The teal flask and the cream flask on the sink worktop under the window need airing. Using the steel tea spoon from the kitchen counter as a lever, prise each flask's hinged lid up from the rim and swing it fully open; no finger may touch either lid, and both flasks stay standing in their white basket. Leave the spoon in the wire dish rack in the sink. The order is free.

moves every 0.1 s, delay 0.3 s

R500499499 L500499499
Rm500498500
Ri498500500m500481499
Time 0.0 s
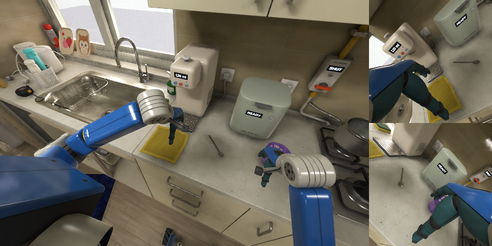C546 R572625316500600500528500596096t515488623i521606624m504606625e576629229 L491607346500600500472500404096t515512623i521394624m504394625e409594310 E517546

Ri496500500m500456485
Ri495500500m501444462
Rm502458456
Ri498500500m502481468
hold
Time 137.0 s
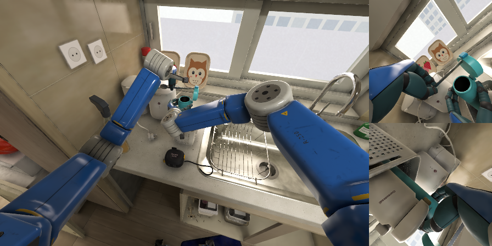C545 R500613400563516576422515561058t515509624i521584625m504582625e557555320 L486589399499597524491524403000t515461624i521448625m505449625e444591308 E500545

L520497497500500511500
L516500498500500508500
L512502498500500506500
L508502498500501504500
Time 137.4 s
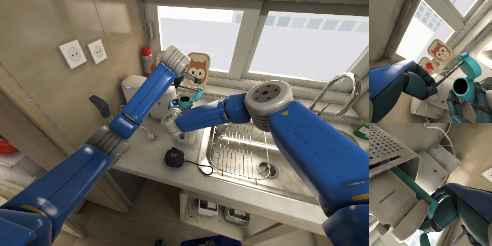C545 R500613400563516576422515561058t515509624i521584625m504582625e556555320 L492586399481595524487522403000t515461624i521448625m505448625e449585311 E500545

Rt502535493 L504501499e488498501
L497502499501500498500e481502500
L489502499501500495500
L480502500501500492500t504481492m500508496
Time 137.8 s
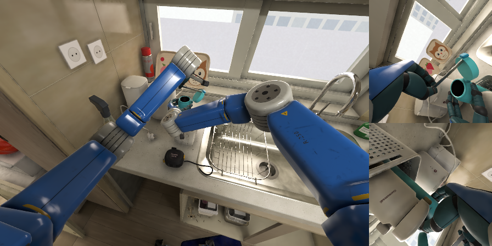C545 R500614400563516576422515561058t515509624i521584625m504582625e556555320 L496586399473593524485521403000t515460623i521448625m505447625e453583312 E500545

L474501501501500491500
L475502501501500490500
L479501501501501491500
L486501500501500494500
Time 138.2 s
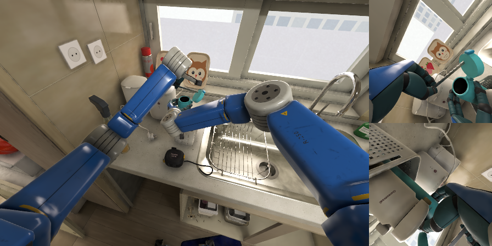C545 R499613400563516576422515561058t515509624i521584625m504582625e556555320 L490587399481595526487524404000t515460623i521448625m505448625e447584311 E500545

L493501499501500497500
hold
L501500499500500500500
hold
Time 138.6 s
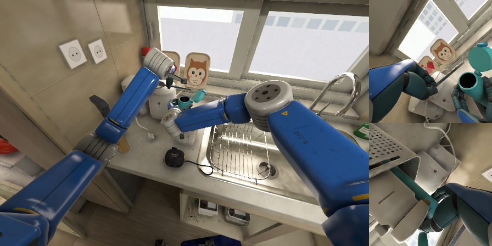C545 R500613400563515576422515561058t515509624i521584625m504582625e557555320 L483587400492596527489526404000t515460623i521448625m505448625e441589308 E500545

L502500499
Rt501526496i500482498m500491498
Rt500509500i500494500m500497500
Rt500499500i500501500m500501500
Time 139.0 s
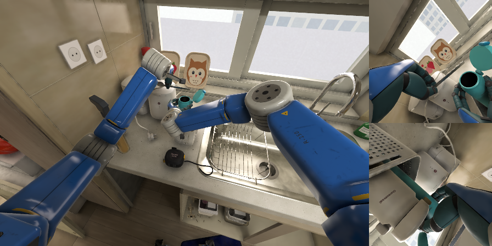C545 R500613400563516576422515561058t515509624i521584625m504582625e556555320 L481588400493596527489527404000t515460623i521448625m505448625e439590308 E500545

Rt500497500i500503500m500503500
Rt500496500i500505500m500505500
Rt500486499i500513500m500516500
Rt500488499i500512500m500513500
Rt500493500i500507500m500508500
Rt500500501i500501500
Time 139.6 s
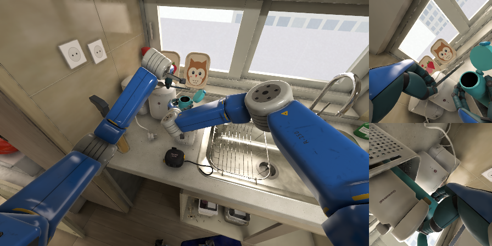C545 R500613400563516576422515561065t515505624i521587625m504585625e557555320 L481588400493596527489527404000t515460623i521448625m505448625e440590308 E500545

Rt500502501i500499500
Rt500502500
hold
hold
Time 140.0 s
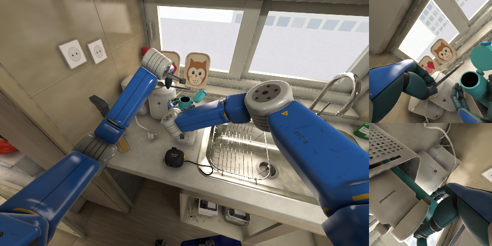C545 R500613400563516576422515561087t515495624i521598625m504597625e556555320 L481588400493596527489527404000t515460623i521448625m505448625e440590308 E500545

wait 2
R499499495 L496502499501500500500
R495498490 L491503499502499500500
R490496485 L484505498503498500500
R486494481 L479506498504497500500
R483493477e474498498 L476506499505497500500
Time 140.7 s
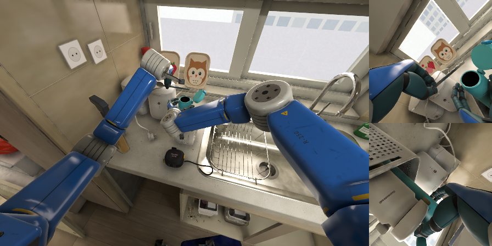C545 R499613399563516576422515561085t515497624i521597625m504597625e556555320 L480588400493596528489527404000t515460623i521448625m505448625e439590308 E500545

R481493474 L476506499505497500500
R478492470 L477507498505497501500
R477490469 L479508497504498501500
R477491468 L483510496504499500500
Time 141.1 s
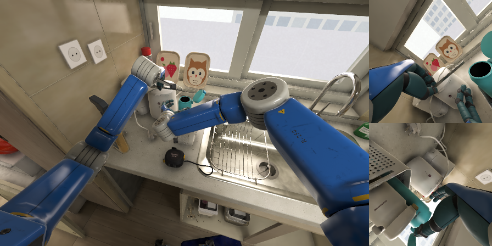C545 R492611391563516576422515561085t515497624i521597625m504597625e553554320 L471590400492594534493533406000t515460623i521448625m505448625e433594304 E500545

R481493469t500505500i500495500m500495500 L487511493503499500500
R493503475502497501500t500508501i500495501m500497500e480504496 L492515490502501500500
R508514481505493502500t500504500i500496500m500496500 L496517487501503501500
R520522487506491502500t500510501i500494501m500497500 L500519485500503501500
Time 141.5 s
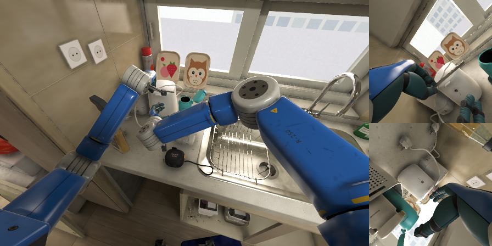C545 R482607378563516576422516561085t515497624i521597625m504597625e547552320 L462594399490591539496539408000t515460623i521448625m505448625e428599299 E500545

R527527489506490502500t500499500i500500499m500499500 L503520485500503500500
R529529490507489503500 L503518486500503500500
R528529490507489503500e508516499 L502516487500503500500
R524526492506490502500i500501500e504515498 L501511490500503500500
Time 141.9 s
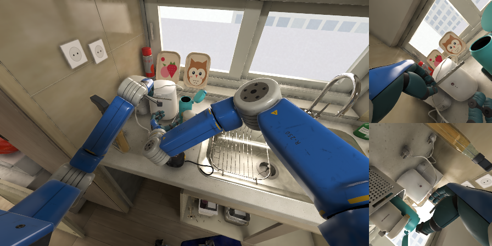C545 R485613371554512583416510553070t515506625i521590626m504592625e550554320 L460601394491591541492540409000t515460623i521448625m505448625e424604293 E500545

R520523493505492501500e501514498 L500508493t505481492
R514517494504494501500
R510511496502496501500
R506504498
